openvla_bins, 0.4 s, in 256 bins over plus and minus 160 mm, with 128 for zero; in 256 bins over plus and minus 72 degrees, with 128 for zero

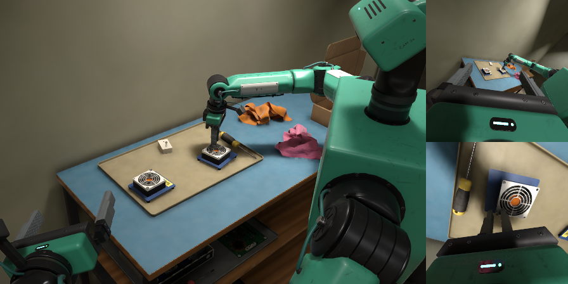R 7 -9 1499, -5 84 54, -25 51 -82, 17. L -216 105 633, -4 -48 88, 96 -27 -10, 110. Base. Camera 853, 5 -84 -53

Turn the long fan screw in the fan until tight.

127 127 128 128 128 128 17 128 128 128 128 128 128 255 128 128 128
